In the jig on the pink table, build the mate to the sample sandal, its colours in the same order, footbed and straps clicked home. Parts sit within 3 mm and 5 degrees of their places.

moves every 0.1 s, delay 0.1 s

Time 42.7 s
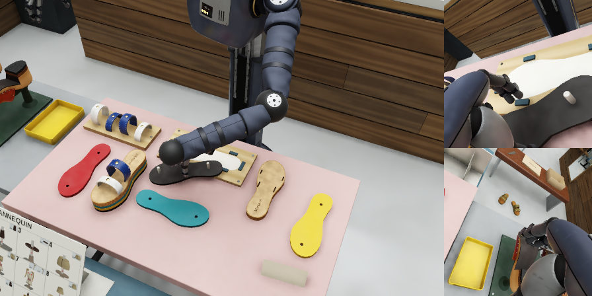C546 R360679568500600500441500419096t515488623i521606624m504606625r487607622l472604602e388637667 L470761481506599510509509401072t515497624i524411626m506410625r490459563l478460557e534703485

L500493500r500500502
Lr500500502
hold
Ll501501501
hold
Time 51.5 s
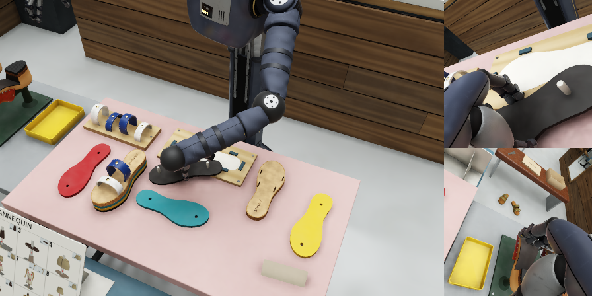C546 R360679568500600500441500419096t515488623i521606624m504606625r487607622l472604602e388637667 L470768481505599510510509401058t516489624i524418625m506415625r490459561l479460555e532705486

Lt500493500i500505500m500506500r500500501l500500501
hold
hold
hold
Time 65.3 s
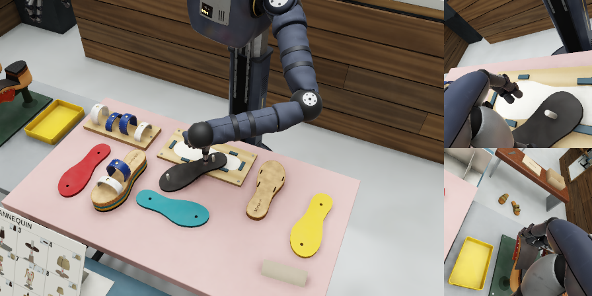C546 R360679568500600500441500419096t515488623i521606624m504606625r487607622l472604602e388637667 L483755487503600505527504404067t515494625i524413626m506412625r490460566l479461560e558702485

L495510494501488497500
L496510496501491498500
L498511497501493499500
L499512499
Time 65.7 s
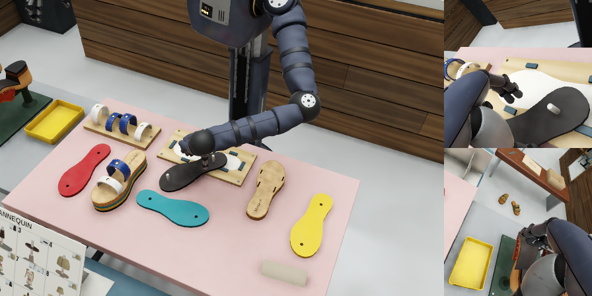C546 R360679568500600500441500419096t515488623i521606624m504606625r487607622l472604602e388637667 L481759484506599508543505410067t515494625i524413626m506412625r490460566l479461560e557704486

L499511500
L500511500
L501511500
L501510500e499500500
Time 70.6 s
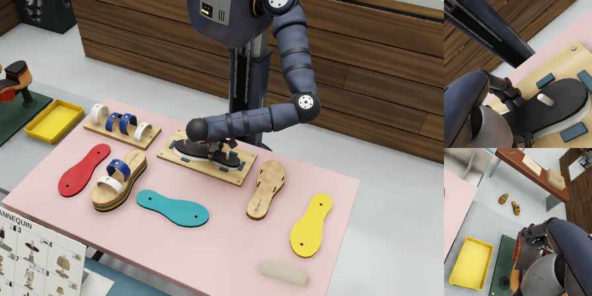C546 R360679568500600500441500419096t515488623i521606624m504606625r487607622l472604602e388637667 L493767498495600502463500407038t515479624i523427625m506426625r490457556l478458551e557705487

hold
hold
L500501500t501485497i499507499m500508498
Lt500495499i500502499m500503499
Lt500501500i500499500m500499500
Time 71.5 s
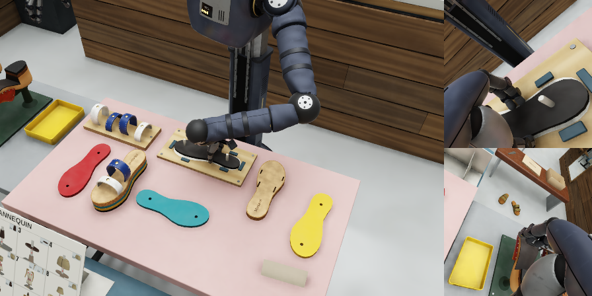C546 R360679568500600500441500419096t515488623i521606624m504606625r487607622l472604602e388637667 L493768498495600502463500407043t514483624i523426625m506424625r490457556l478458551e557706487

L503480498499498500500t501520499i500480499m500483500l501502506
L512470490499493500500t501515500i500486500m500487500r500502507l500501504
L524465481500487500500t500507500i500494500r500500504l500501502
L534469473501482499500m501498500r500500504l500500502
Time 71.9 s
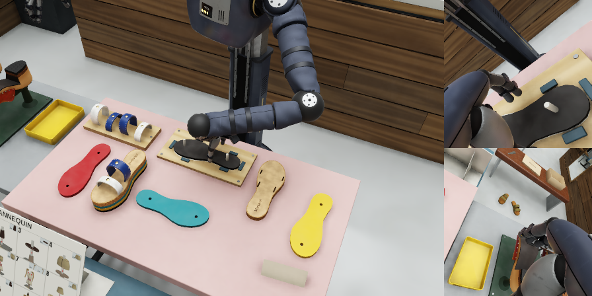C546 R360679568500600500441500419096t515488623i521606624m504606625r487607622l472604602e388637667 L495760496495600501468499405078t515500624i524406625m506408626r490459561l478460556e561702486

L540477469501478499500
L542484467500477499500l500500503
L543488466500476499500r500500502
L543491465501476499500r500501501e536475512
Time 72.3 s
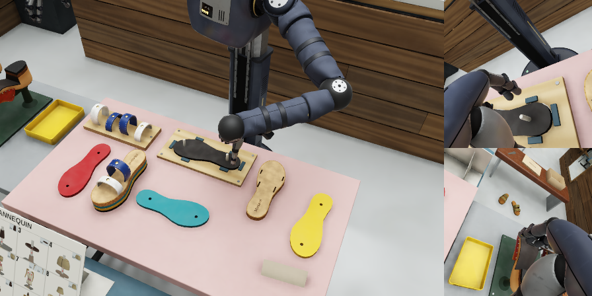C546 R360679568500600500441500419096t515488623i521606624m504606625r487607622l472604602e388637667 L511749483496600500498500400080t515501624i524406626m507406625r490459564l478460558e580692489

L544494465501476499500r500501501l501500501
L543497464500476499500
L543499465500476499500
L544501465500476499500
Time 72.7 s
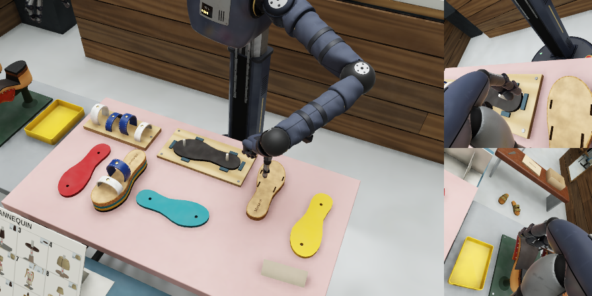C546 R360679568500600500441500419096t515488623i521606624m504606625r487607622l472604602e388637667 L530746468497600500534501406080t515501624i524406626m507406625r490460566l479461559e593683494

L544503465500476499500
L543506465501477499500
L543509465501477499500
L542513466500477499500
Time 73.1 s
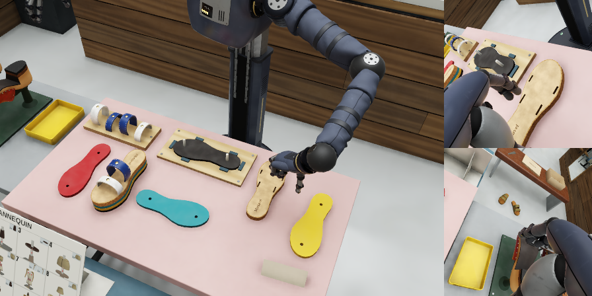C546 R360679568500600500441500419096t515488623i521606624m504606625r487607622l472604602e388637667 L550747453498600500565501424080t515501624i524406626m507406625r490460566l479461559e598679498

L540518468500478499500
L531524475500483500500
L521528483500488500500
L510525492499494499500
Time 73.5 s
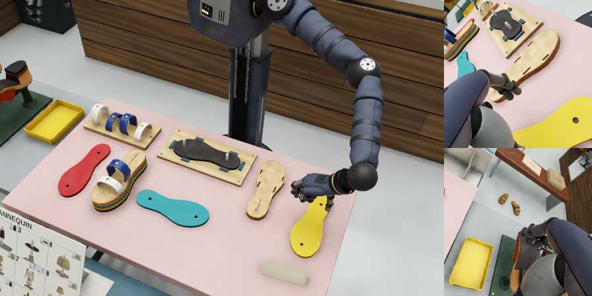C546 R360679568500600500441500419096t515488623i521606624m504606625r487607622l472604602e388637667 L567755440498600501586502449080t515501624i524406626m507406625r490460566l479461559e596683496

L502518497
L499510500
hold
hold
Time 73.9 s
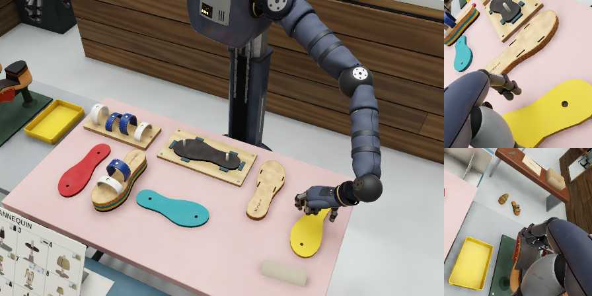C546 R360679568500600500441500419096t515488623i521606624m504606625r487607622l472604602e388637667 L569763438499600500589501454080t515501624i524406626m507406625r490460566l479461559e592688495

hold
L500506500501500500500t500496500i500504500m500504500
L500513500t500495500m500505500e491505495
L499515500t500495500i500504500m500505500
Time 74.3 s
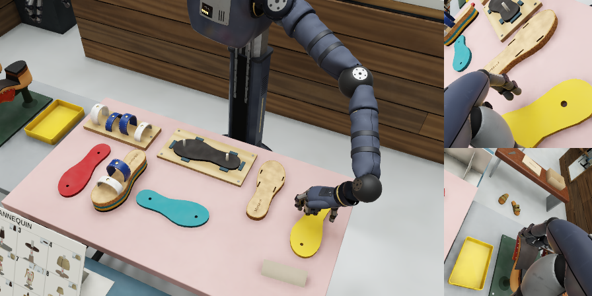C546 R360679568500600500441500419096t515488623i521606624m504606625r487607622l472604602e388637667 L570764438499600501588501453078t515500624i524407626m507407626r490460566l479461559e591689495

L499513500t500495500i500504500m500505500
L500510501t500495500i500504500m500505500
L501506500t500495500i500504500m500505500
L500503500t500495500i500505500m500505500
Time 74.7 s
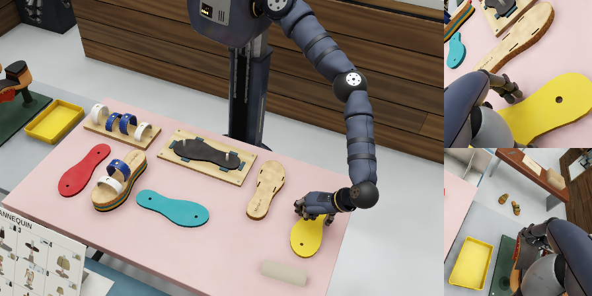C546 R360679568500600500441500419096t515488623i521606624m504606625r487607622l472604602e388637667 L569770438499600501588501453065t515493624i523413625m507414626r490460566l479461559e588691493

Lt500495500i500505500m500505500
Lt500495500i500505500m500502500
Lt500501500i500505500m500500499
Li500505500
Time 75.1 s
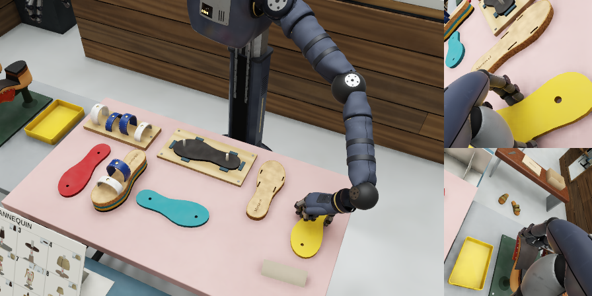C546 R360679568500600500441500419096t515488623i521606624m504606625r487607622l472604602e388637667 L569771438499600501588501453057t515490624i523419625m507417626r490460566l479461559e588692493

Lt500499500i501500500m500501500
Lt501487499i500503499m500506499r500500499l500500499
Lt501476497i499507499m499510498r500500497l500500497
Lt502472495i499512498m499513497
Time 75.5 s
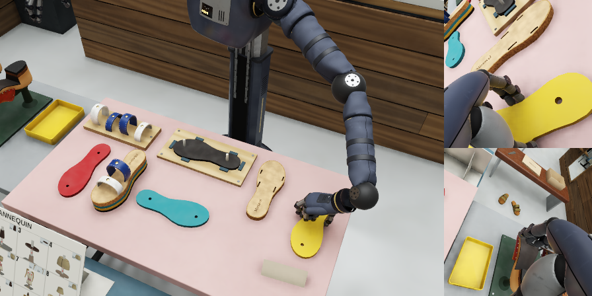C546 R360679568500600500441500419096t515488623i521606624m504606625r487607622l472604602e388637667 L569771438499600501588501453056t515490624i524421625m507417625r490460566l479461559e588692493

Lr500500497l501500497
Lt501473495i499514498m500515497r500500497l501499498
Ll501499498
Lr500500498l502502501
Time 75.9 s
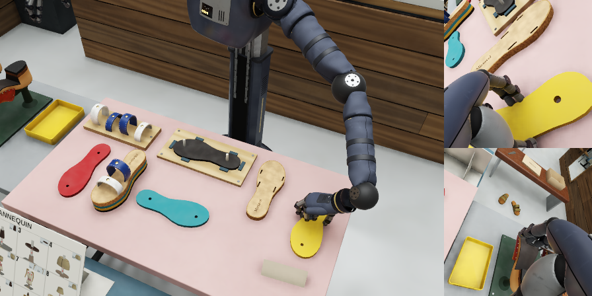C546 R360679568500600500441500419096t515488623i521606624m504606625r487607622l472604602e388637667 L569771438499600501588501453053t516487624i524421625m506418625r491460562l479460556e588692493

Ll501502501
Lt502473495l501502502
Ll501502502
hold
Ll502501502
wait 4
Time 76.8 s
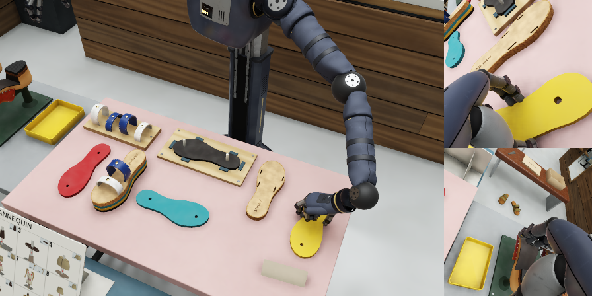C546 R360679568500600500441500419096t515488623i521606624m504606625r487607622l472604602e388637667 L569771438499600501588501453053t515488624i524422625m507418625r491460560l481464558e588692493

L500490500
L499477501
L496462504500503500500
L489454509500507501500
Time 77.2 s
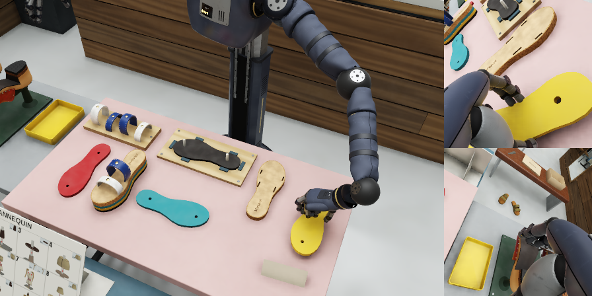C546 R360679568500600500441500419096t515488623i521606624m504606625r487607622l472604602e388637667 L569764438499600501588501453053t515488624i524422625m507418625r491460560l481464558e591689494

L475461519500513501500
L463475530500520500500
L456486534500523500500
L455490535501524501500
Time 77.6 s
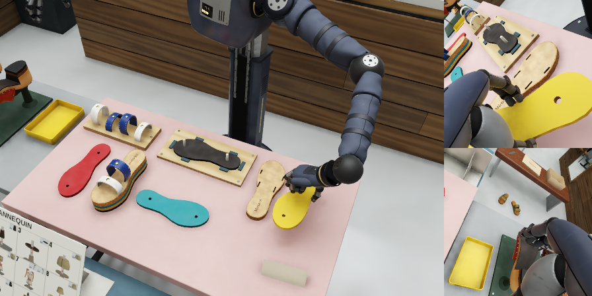C546 R360679568500600500441500419096t515488623i521606624m504606625r487607622l472604602e388637667 L557750448500600500575501434053t515488624i524422625m507418625r491460560l481464558e598680498

L454494536501525501500
L455496536500525501500e488505491
L455498536500524501500
L455499536501524501500
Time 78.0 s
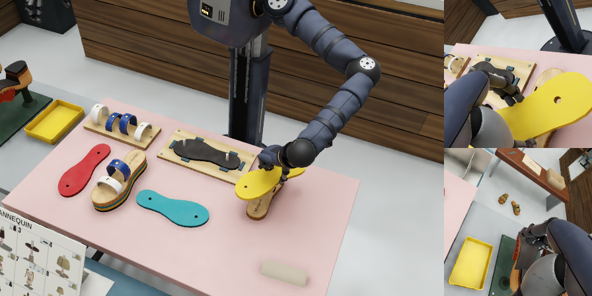C546 R360679568500600500441500419096t515488623i521606624m504606625r487607622l472604602e388637667 L537747463499600501545501411053t515488624i524422625m507418625r491460560l481464558e596681496

L455501536501524500500
L455502535500524500500
L455503535500524501500
L455504536501524501500
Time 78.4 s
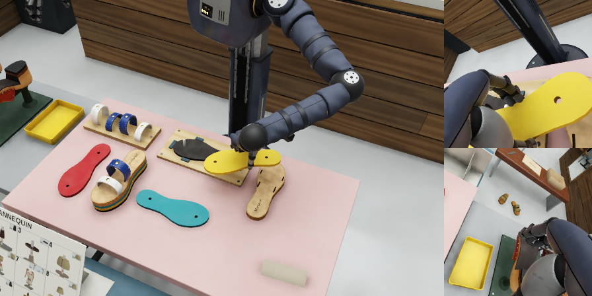C546 R360679568500600500441500419096t515488623i521606624m504606625r487607622l472604602e388637667 L517748478499600501510501401053t515488624i524422625m507418625r491460560l481464558e585688490

L455506536501524501500e455518487
L456508535500524501500
L462509530500521500500
L469511525500517500500
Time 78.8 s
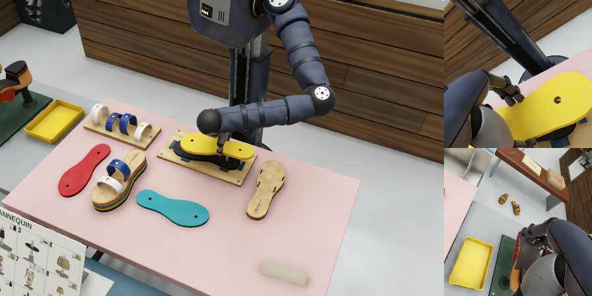C546 R360679568500600500441500419096t515488623i521606624m504606625r487607622l472604602e388637667 L497751493499600502474501403053t515488624i524422625m507418625r491460560l481464558e566697485

L481513515500510501500
L492513507500504501500
L499508502
hold
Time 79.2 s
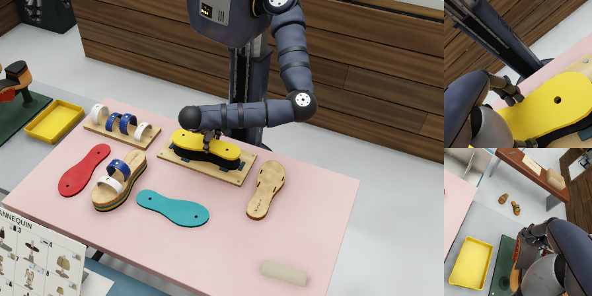C546 R360679568500600500441500419096t515488623i521606624m504606625r487607622l472604602e388637667 L490756499499600502462501408053t515488624i524422625m507418625r491460560l481464558e554702485

L500500499500500500500
L500500500
L500500500
L500501500
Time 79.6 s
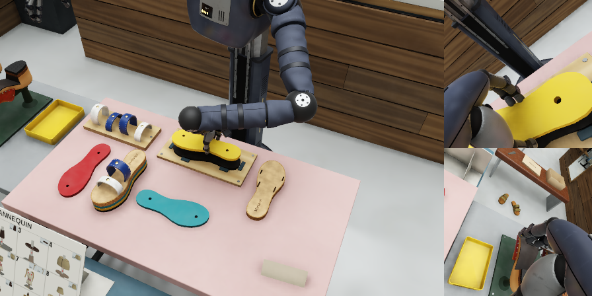C546 R360679568500600500441500419096t515488623i521606624m504606625r487607622l472604602e388637667 L490756499499600502462502408053t515488624i524422625m507418625r491460560l481464558e554702485

L500502499
L500503499
L500505500
L500506500500501499500
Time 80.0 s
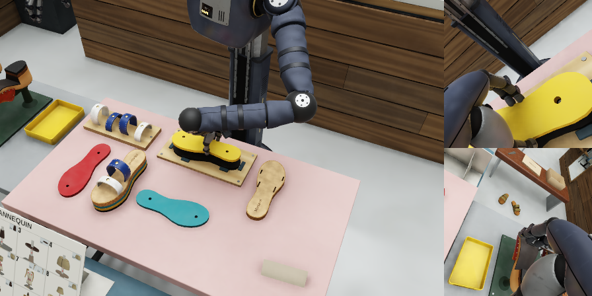C546 R360679568500600500441500419096t515488623i521606624m504606625r487607622l472604602e388637667 L490757498499600502462501408053t515488624i524422625m507418625r491460560l481464558e554703485

L500505500
L500505500500500500500
L501506500
L501506500
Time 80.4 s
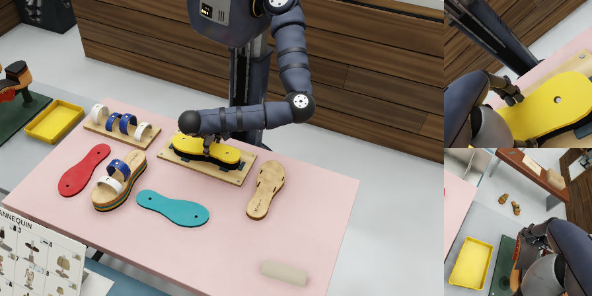C546 R360679568500600500441500419096t515488623i521606624m504606625r487607622l472604602e388637667 L490760498500600502461502408053t515488624i524422625m507418625r491460560l481464558e553704485

L500505500
L500505500
L500506500
L500506500
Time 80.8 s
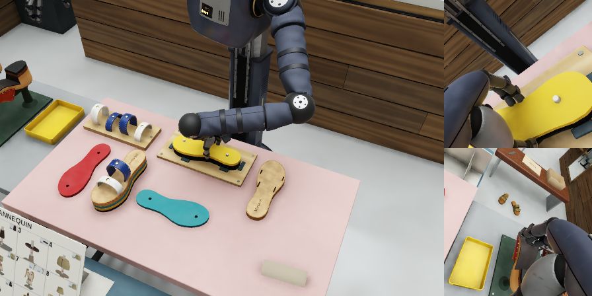C546 R360679568500600500441500419096t515488623i521606624m504606625r487607622l472604602e388637667 L490762498500600502461502408053t515488624i524422625m507418625r491460560l481464558e553705486

L500505500
L500505500
L500504500
L500502500
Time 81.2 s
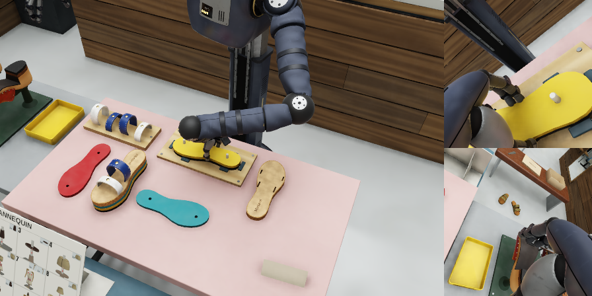C546 R360679568500600500441500419096t515488623i521606624m504606625r487607622l472604602e388637667 L490765498500600502461502408053t515488624i524422625m507418625r491460560l481464558e553706486

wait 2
L500500500t501485498i499507499m500508498l500501501
L500501500t500499500i500501500m500501500l500500501
Lt500501500i500499500m500499500l500499500
L500498500t500502500i500497500m500497500l500499500
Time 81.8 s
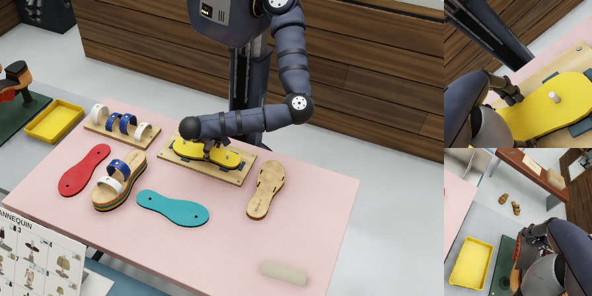C546 R360679568500600500441500419096t515488623i521606624m504606625r487607622l472604602e388637667 L490765498500600502461502408054t515489624i523421625m507418625r491460560l481464559e553706486

L500489499500499500500t500503500i500496500m500496500
L499480498500496500500t500507500i500492500m500493500r500500501
L495476492500486500500t500511500i500488500m500490500r500500503l500499501
L491478486500475500500t500508500m500493500r499499503l500499500
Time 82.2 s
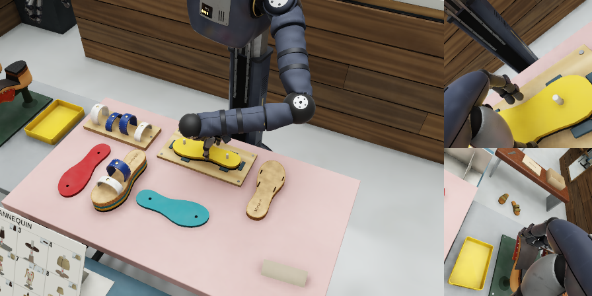C546 R360679568500600500441500419096t515488623i521606624m504606625r487607622l472604602e388637667 L490761498499600502464502407063t515493624i524416625m507413625r491460560l480463558e554704486

L489483482500469500500r499499503l500499500e512491498
L488488481500467500500r500500502l500499500e513492499
L488491481500467500500r500500502e513495500
L488494482500467500500r500500502l500499501
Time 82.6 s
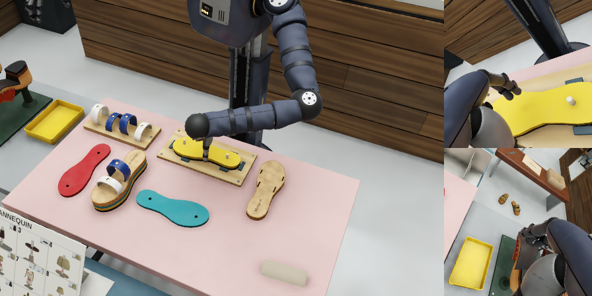C546 R360679568500600500441500419096t515488623i521606624m504606625r487607622l472604602e388637667 L485753491499600501506501400079t515501624i524406625m507406625r490459564l479462559e558701485

L488495482500467500500
L488496481500467500500
L488497481500467501500
L488498481500467501500
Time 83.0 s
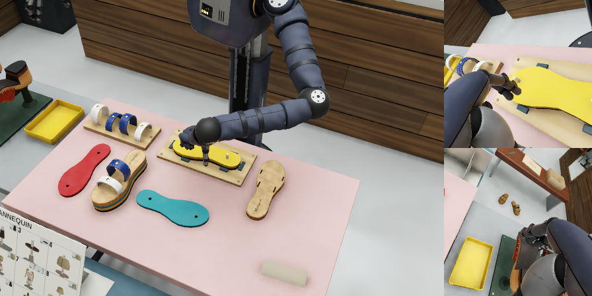C546 R360679568500600500441500419096t515488623i521606624m504606625r487607622l472604602e388637667 L480751483499600501553501415079t515501624i524406625m507406625r490459566l479461560e564700486

L488499482499467500500
L488499481499467500500e511495501
L488499482500467500500
L488500482500467500500
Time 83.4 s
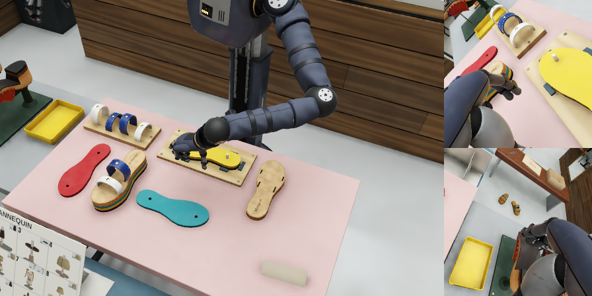C546 R360679568500600500441500419096t515488623i521606624m504606625r487607622l472604602e388637667 L475750474499600501588501452080t515501624i524406625m507406625r490459566l479461560e569699487

L488500482499467500500
L488501482499467500500
L487502482499467500500
L487502482500467500500
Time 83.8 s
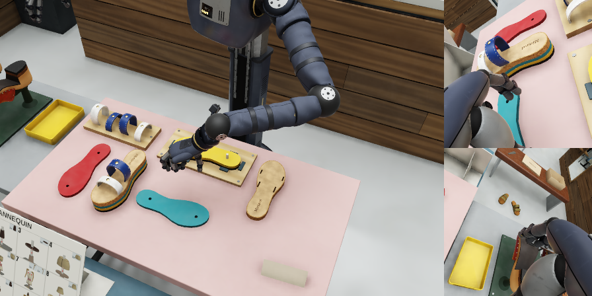C546 R360679568500600500441500419096t515488623i521606624m504606625r487607622l472604602e388637667 L470750466499600500600501500080t515501624i524406625m507406625r490459566l479461560e570699487

L487503482500467500500
L488504481499466500500
L488504482499466500500
L487504481499467500500
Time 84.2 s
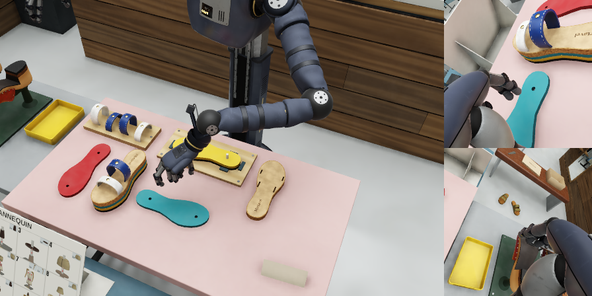C546 R360679568500600500441500419096t515488623i521606624m504606625r487607622l472604602e388637667 L464751457499600500588501548080t515501624i524406625m507406625r490459566l479461560e565703487

L487506481499467499500
L488509482499468499500
L491515486499474499500
L494521491500481499500
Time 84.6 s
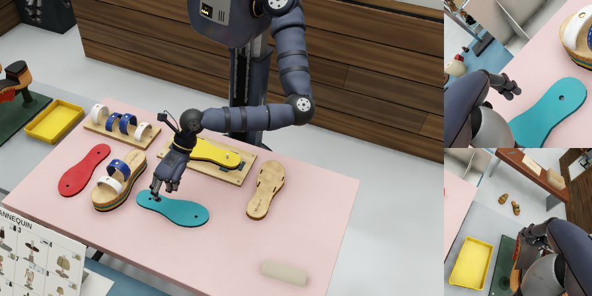C546 R360679568500600500441500419096t515488623i521606624m504606625r487607622l472604602e388637667 L459754449499600499555501584080t515501624i524406625m507406625r490459566l479461560e552709488

L497522496500490499500
L499518499
L500510500499500500500
hold
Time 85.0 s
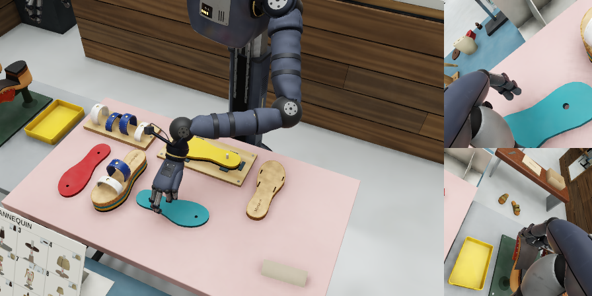C546 R360679568500600500441500419096t515488623i521606624m504606625r487607622l472604602e388637667 L457762447500600500539500592080t515501624i524406625m507406625r490459566l479461560e546714491

hold
hold
L501507500t500495500i500506500m499505500
L501513500e500501501
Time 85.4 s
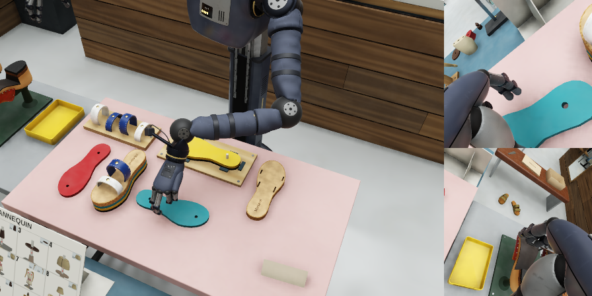C546 R360679568500600500441500419096t515488623i521606624m504606625r487607622l472604602e388637667 L457763446500600499539501592079t515501624i524407625m507406625r490459566l479461560e546714491

L501516500t500495500i500506500m500505500
L500514500t500495500i500506500m500505500
L500511501t499495500i500506500m500505500
L500505500t499495500i500505500m500505500
